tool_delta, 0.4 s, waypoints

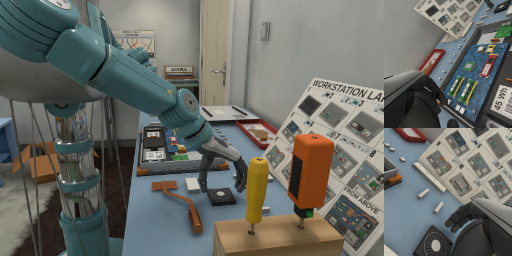R 72 318 550, 0 100 0, 99 0 15, 68, tips 15 5 124, 21 89 125, 4 89 125. L -123 239 1033, -1 100 0, -96 -1 28, 17, tips 17 -24 106, 17 -69 108, 6 -43 75. Base. Camera 348, 0 30 95, 100 0 0

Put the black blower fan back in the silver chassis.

R501501518499499499499t500501500i500500500m500499500 L500500500500500500501t500500500i500500499m500500500 B500500500
